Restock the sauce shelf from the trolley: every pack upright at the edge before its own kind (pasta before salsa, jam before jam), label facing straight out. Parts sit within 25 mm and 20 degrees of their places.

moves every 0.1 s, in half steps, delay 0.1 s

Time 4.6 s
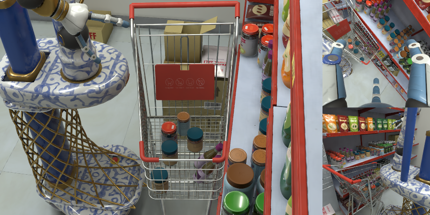C545 R451697525572567518524500403142t500418647i571541647m429541647e395655595

hold
hold
hold
E498501
E481506
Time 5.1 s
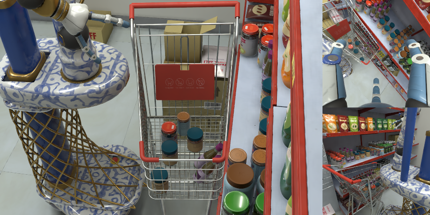C545 R451697525572567518524500403142t500418647i571541647m429541647e395655595

E452515
E423525
E407530
E413529
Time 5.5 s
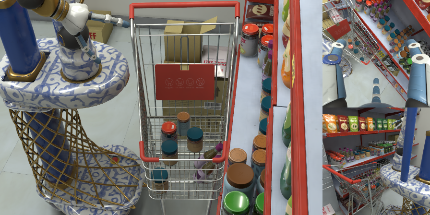C545 R451697525572567518524500403142t500418647i571541647m429541647e395655595

E439520
hold
hold
hold
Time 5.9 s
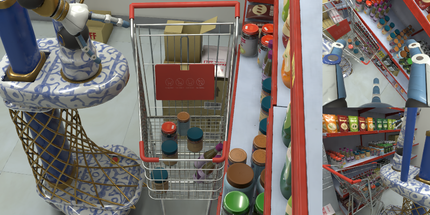C545 R451697525572567518524500403142t500418647i571541647m429541647e395655595

hold
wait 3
R506506499502500504500
R524526500508502512500
R550556503515504522500
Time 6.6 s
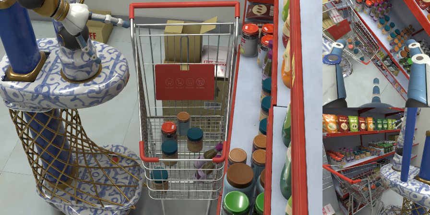C545 R451698525571568518524500403142t500418647i571541647m429541647e396655595

R578588510519508535500e525494464
R597618523519510549500e537496456
R608642542512512558500e556496454
R614656563502512561500e572500460
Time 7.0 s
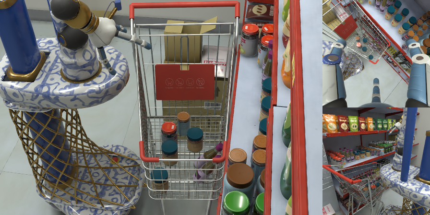C545 R469720529549583526515521403142t500418647i571541647m429541647e406654585

R610662587490510558500
R598662609479506550500
R584652626472500535500
R569638640471496523500
